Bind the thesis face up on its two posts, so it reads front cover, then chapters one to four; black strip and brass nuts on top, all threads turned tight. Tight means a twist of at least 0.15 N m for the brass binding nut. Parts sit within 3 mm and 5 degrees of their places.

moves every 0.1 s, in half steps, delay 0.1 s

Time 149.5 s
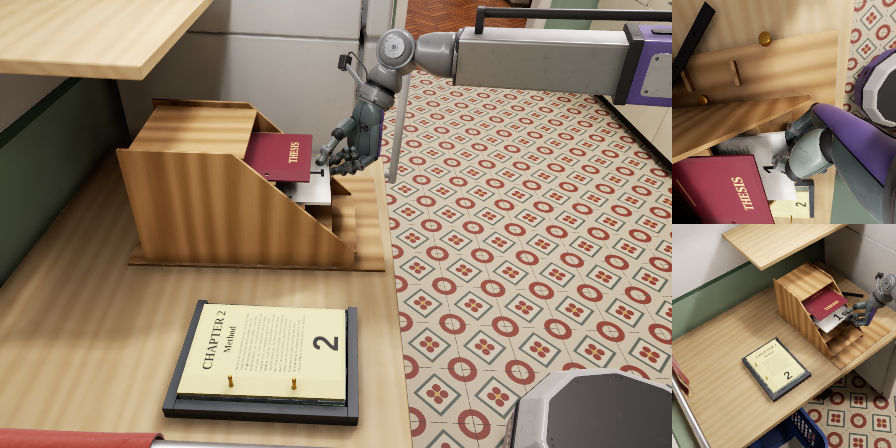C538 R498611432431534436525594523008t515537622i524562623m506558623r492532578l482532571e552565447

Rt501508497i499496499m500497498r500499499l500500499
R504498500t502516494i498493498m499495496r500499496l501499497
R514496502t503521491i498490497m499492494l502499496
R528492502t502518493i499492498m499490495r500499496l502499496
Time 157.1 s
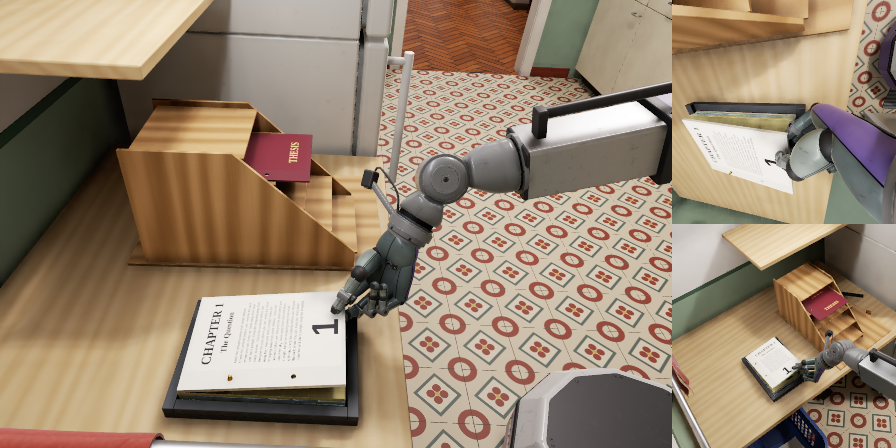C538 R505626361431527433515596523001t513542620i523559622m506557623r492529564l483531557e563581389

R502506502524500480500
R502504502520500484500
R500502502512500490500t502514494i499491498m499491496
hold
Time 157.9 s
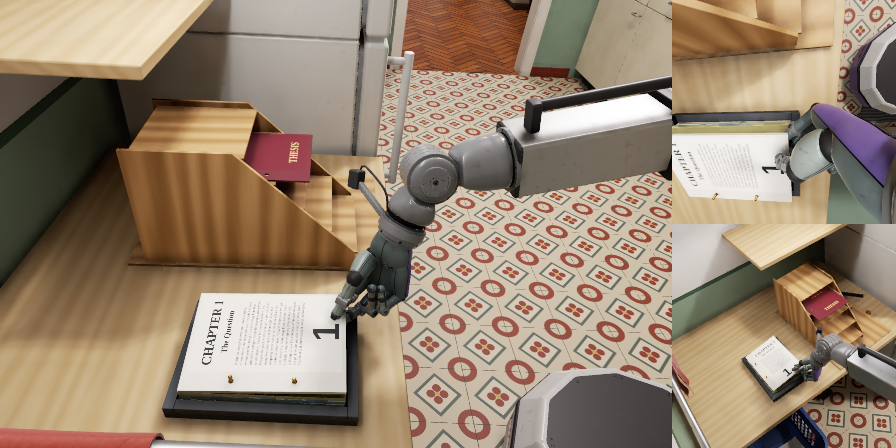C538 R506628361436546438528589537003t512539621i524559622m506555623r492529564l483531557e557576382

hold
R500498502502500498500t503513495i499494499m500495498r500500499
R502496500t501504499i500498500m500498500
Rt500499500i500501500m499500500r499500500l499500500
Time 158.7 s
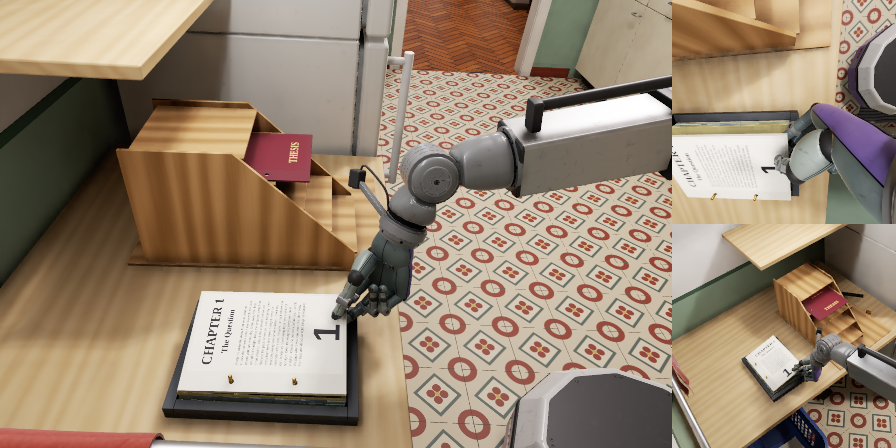C538 R507628361437547438529588537008t512537621i524562623m506557623r492529564l482531556e557575382

R536496502
R540488500t500497501i500502500m500502500
R538476500
R536450506t501497501i500502501m500504501r499500503l500500503
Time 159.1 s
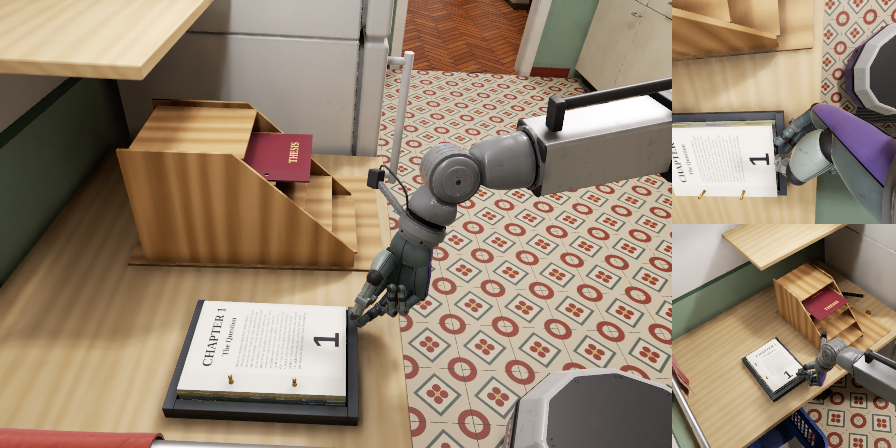C538 R514627361437547439529588538010t512536621i524562622m506559623r493529564l482531556e564575382

R530428518498500500500t502497500i500502500m500504500r499501507l500500505
R514424546496502502500t502497501i500502501r499500505l500501510
R494434576492502504500t502498501i500501501m500502500r499502509l500501506
R478446594490502504500i500499500
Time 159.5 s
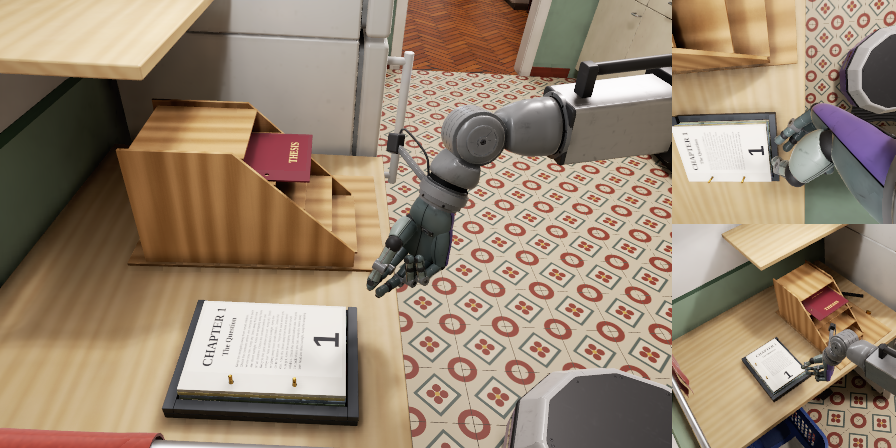C538 R518614367436546439528589536017t514532622i524565623m506563623r492529571l482531563e570565386

R474454600490502504500l500501502
R472456602492504504500r500501503l500501506
R474458602492504504500
R474458602492504504500
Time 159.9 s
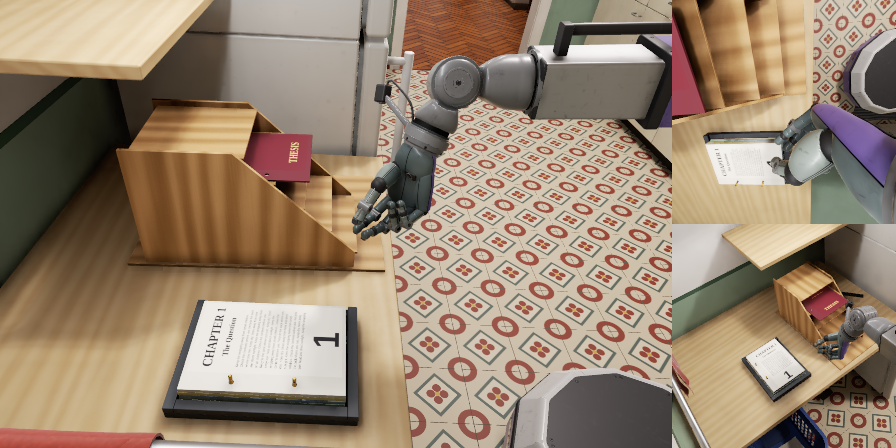C538 R512605387434540437527592530017t514532622i524564623m506563623r491531577l482532568e567558404

R474462602492504504500
R476468600494504504500
R478478598494502502500
R480490594
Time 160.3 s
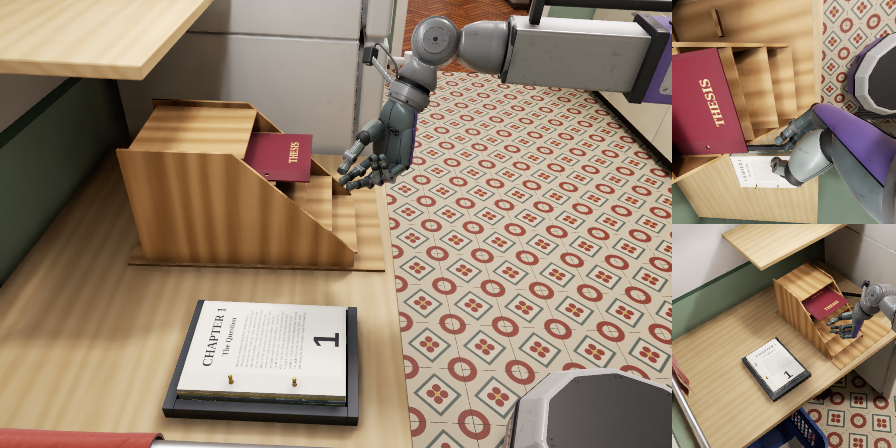C538 R507598407431535436525594524017t515532622i524564623m506563623r491531578l482532570e562553422

R480498592498500502500
R482502588
R486504580
R490504562
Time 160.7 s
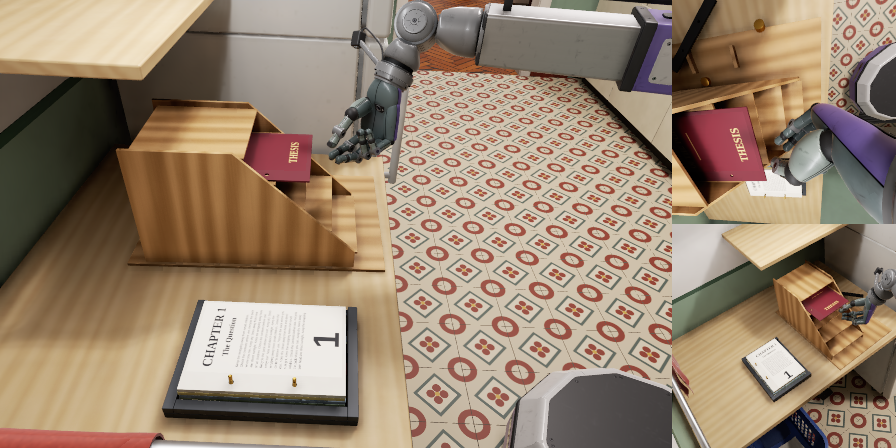C538 R503598425431534436525594523017t515532622i524564623m506563623r491531578l482532570e557553439

R494502540
R498500518
hold
hold
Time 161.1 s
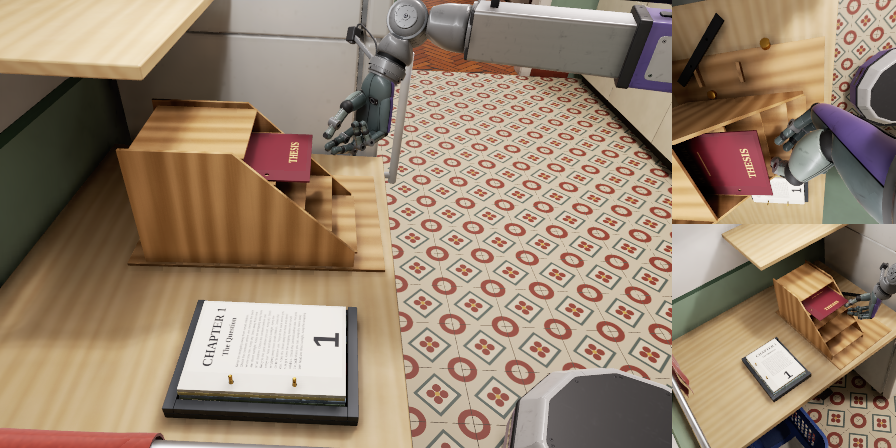C538 R501599432431534436525594523017t515532622i524564623m506563623r491531578l482532570e555554447

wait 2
R492500502
R480502502
R466506500
R460506498
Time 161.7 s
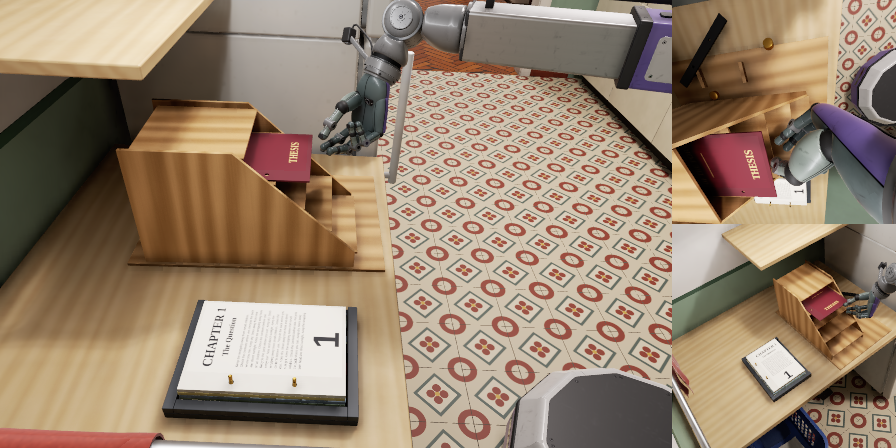C538 R499599433431534436525594523017t515532622i524564623m506563623r491531578l482532570e553555447

R458502498
R462498500t500502500m500498500
R468498500t500506500i500497500m500495500
R476498500m500495500
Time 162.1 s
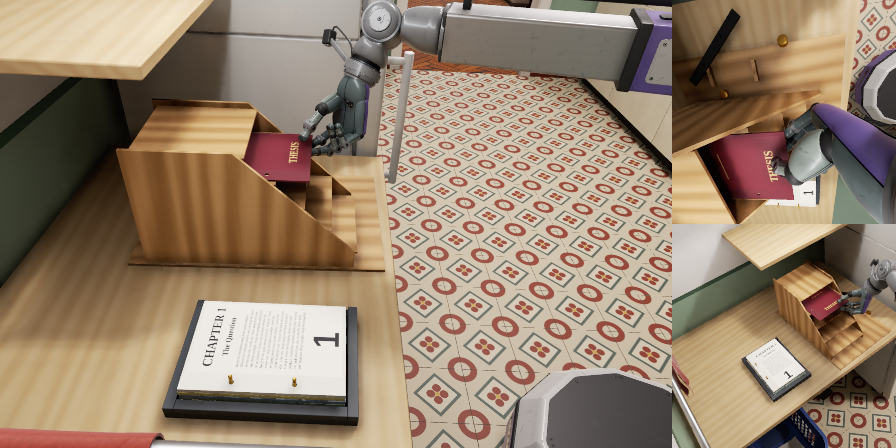C538 R490600432431534436525594523015t515533622i524564623m506562623r491531578l482532570e545555447

R488498500t500505500i500497500m500495500
Rt500505500i500502500m500495500
R502496502t500505500m500495500
Rt500500499m500495499
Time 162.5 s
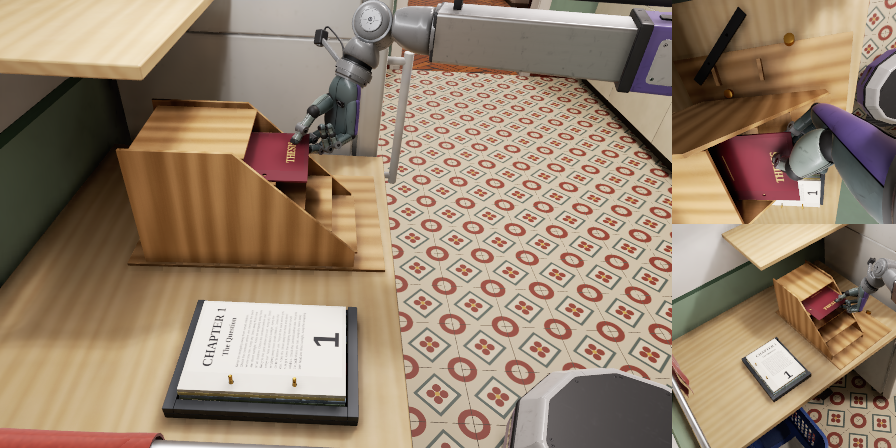C538 R487600432431534436525594523006t515538623i524563623m506556623r491531578l482532570e541556447

Rt501506497i499494499m500497498r500500499
R504496500t502513494i499491498m500494496r500499496l501500497
R516494500t503520491i498489497m499492495l502499496
R530492502i499493498r500499496
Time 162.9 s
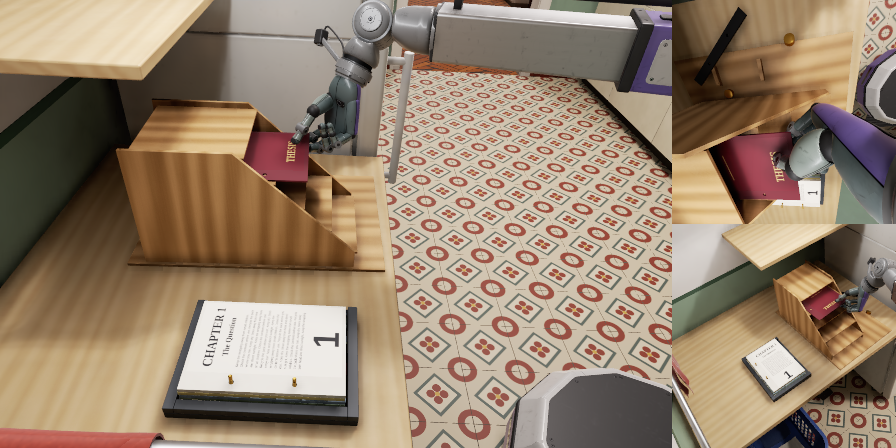C538 R487600432431534436525594523002t515540622i523558622m507554622r491531577l482532568e541556447

R546492502498500506500i500496499m499491495r500499496l502499496
R556494502496498512500t502517492i500498499r500499496l501499496
R560496502492498518500r500499496l501499496
R558496502490498522500i499497499r500499496l501499496
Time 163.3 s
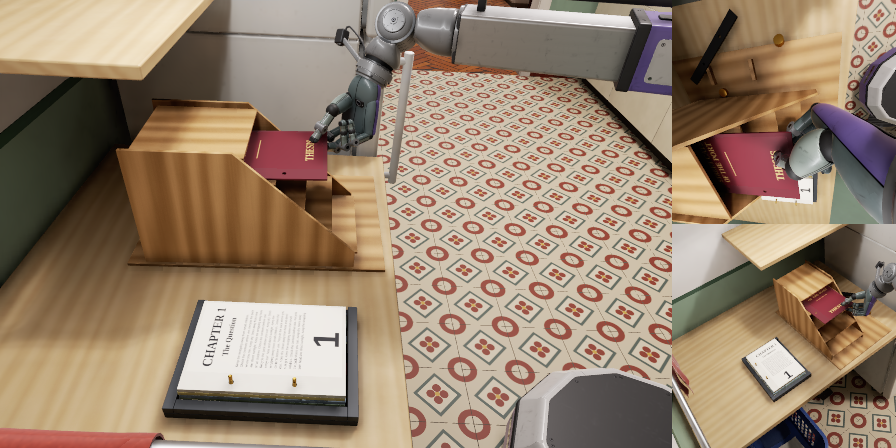C538 R496599432430529435519596521000t515542621i523557621m506554622r492530573l483530563e551556448

R560498504488498526500t502515493m499490495r500499496
R564500502488498528500
R568498504488498530500r500499496l500501499
R570498502486498532500
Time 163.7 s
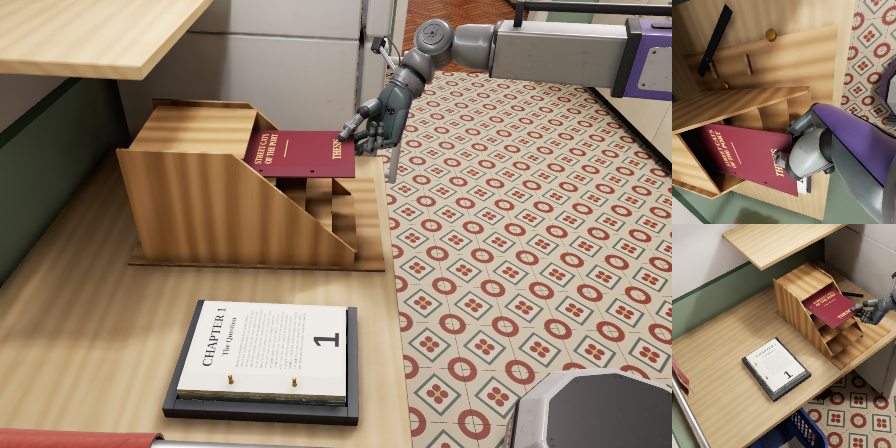C538 R508598432427510433502599514000t516542621i523557621m506554622r492529569l484530559e568562450

R578492504484496532500t501515493r500500496l500501499
R586486502482490530500
R594474500480482526500
R592466492480478520500t500515493m499492496r500500497l500500499
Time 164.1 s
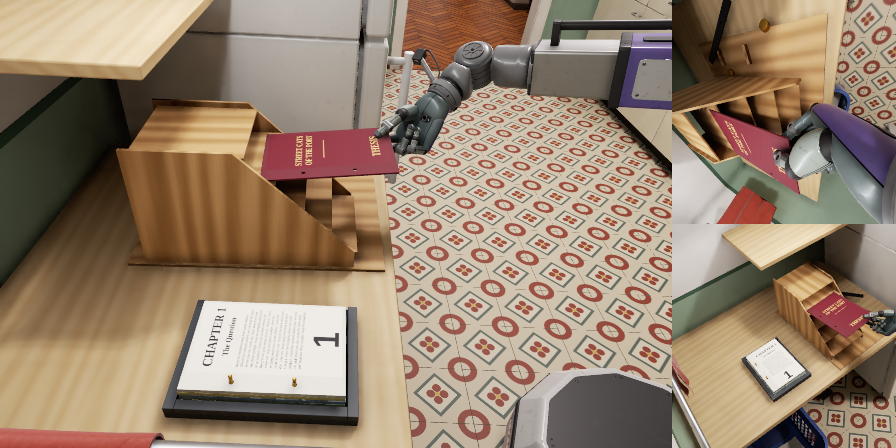C538 R524596433430488430480598502000t516542621i523557622m506553621r492528566l483531558e587570452

R570470456484480512500
R540480416490484506500m499494497
R518490388496486502500
R505496382498490500500
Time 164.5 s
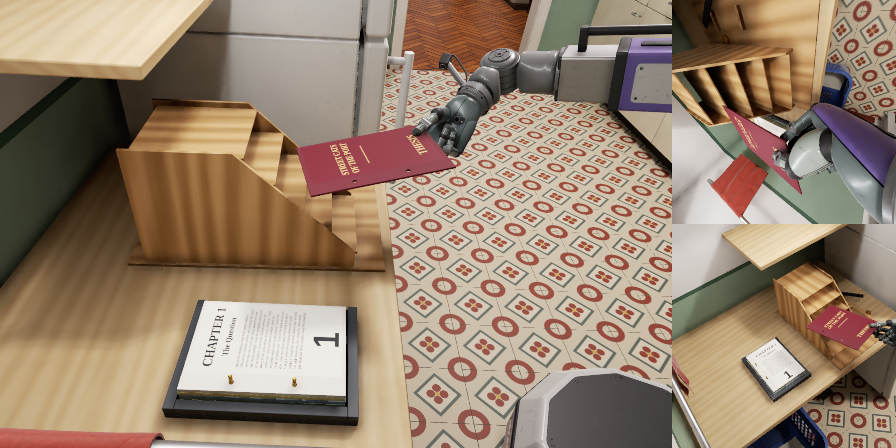C538 R536590421440476424473596491000t516541621i523558622m506552621r492528565l483531556e598571450

R499500380498494498500
R491506382500496498500t498516493m500495498r500501498
R476520388502502498500
R458534396504506498500
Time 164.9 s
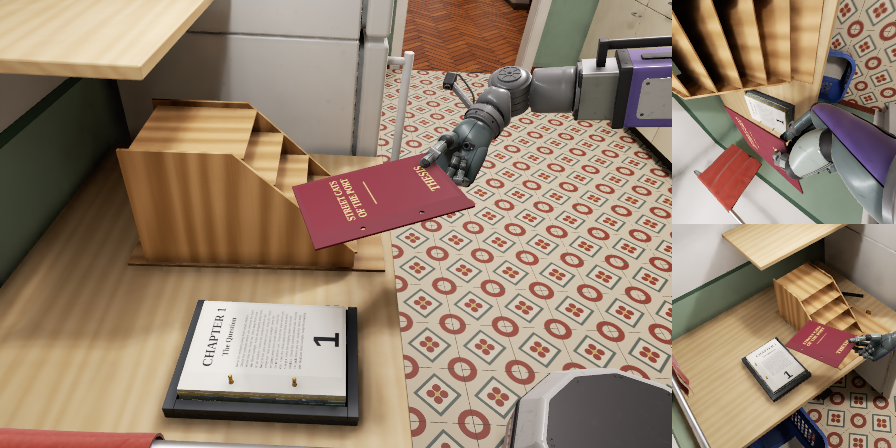C538 R535591397443476422474596490000t516541621i523558622m505552621r492529564l483531556e598571432

R444546408508512498500
R434552418510516498500
R428556422510518498500
R426556424508518498500
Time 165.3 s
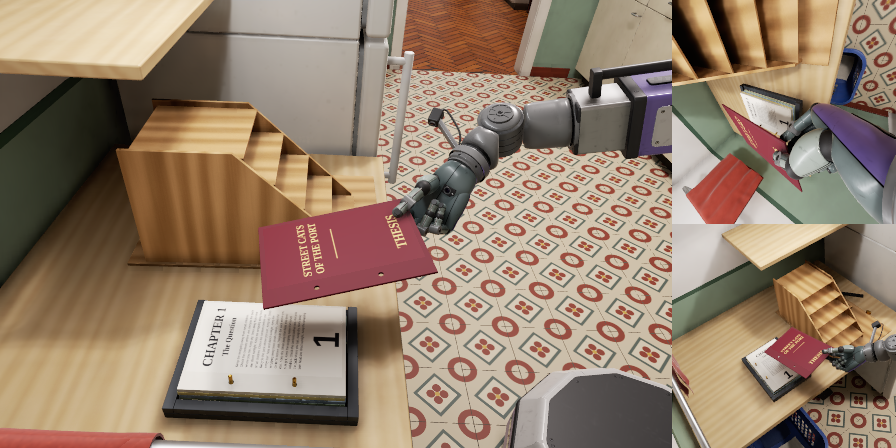C538 R523601379436481426475597497000t515541622i523558622m506553621r492529564l483531556e590576414

R432554432508516498500
R442550442508514498500
R450544452506510498500
R458542462
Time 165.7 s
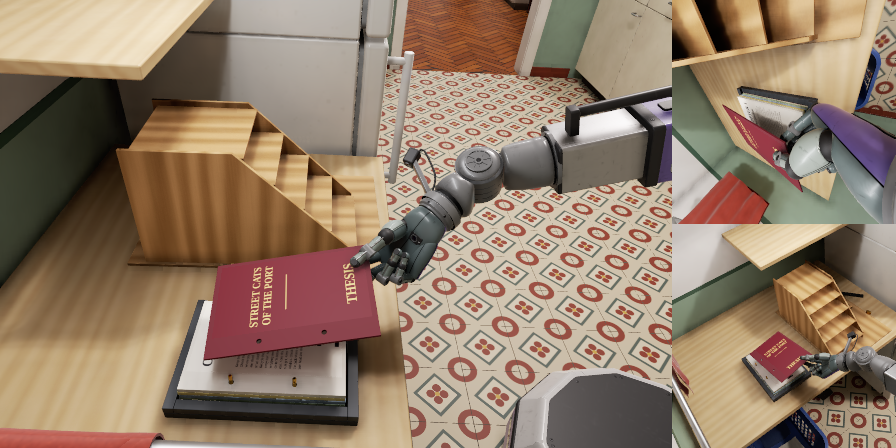C538 R510612366429485432476597504000t515541622i523558622m506553621r492529564l483531556e580584398

R468536474t497516492i500496499
R476526482
R488512490
hold
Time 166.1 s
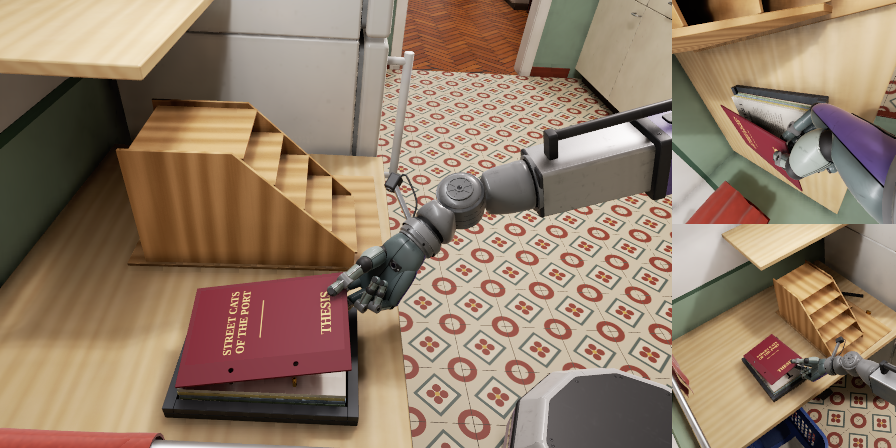C538 R503619361428486432476597505000t515541621i523558622m506553621r492529564l483531556e573590392

hold
hold
hold
R502494502502502498500
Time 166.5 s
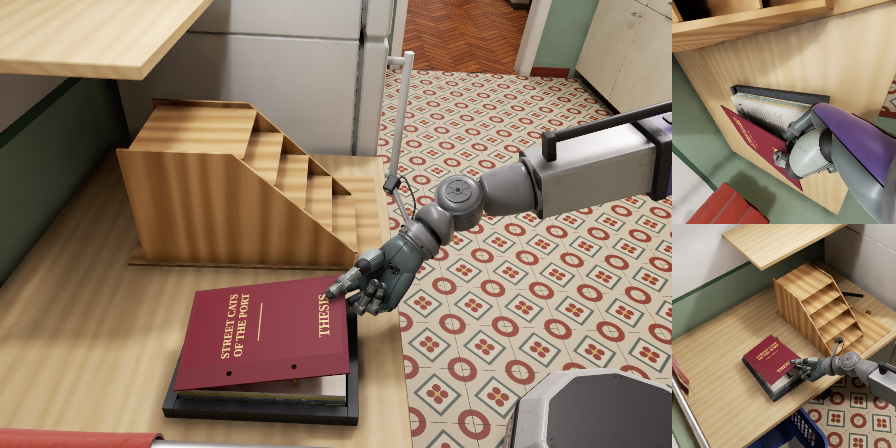C538 R503619361428486432476597505000t515541621i523558622m506553621r492529564l483531556e572591392

R502492504504504496500
R502490504504506494500
R502490504504506494500
R502492502
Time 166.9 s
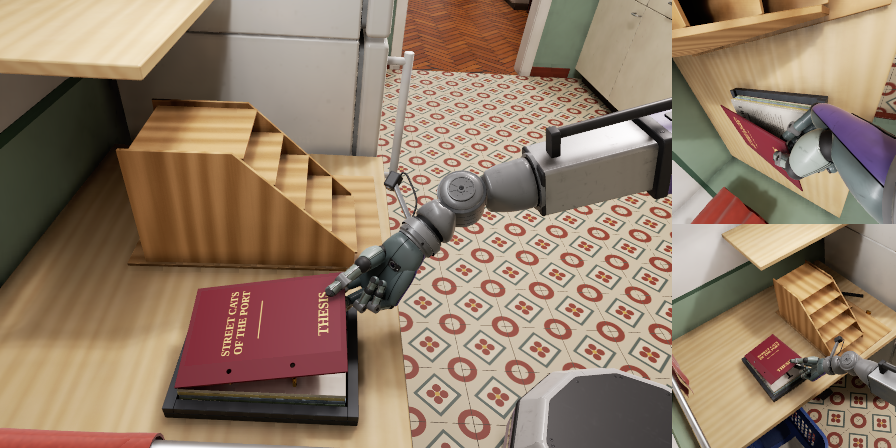C538 R503618361425490434480598508000t515541621i523558622m506553621r492529564l483531556e572589391

hold
hold
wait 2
R504502500
R504508498
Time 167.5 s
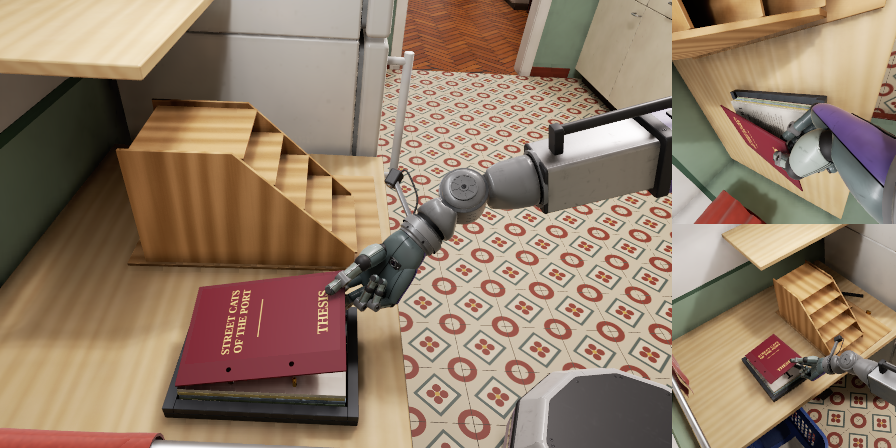C538 R503618361425492435481598509000t515541621i523558622m506553621r492529564l483531556e572587390

R504512500
R502512502500500500500
R500510504502500496500
R500508504504500494500t496516492m500495498
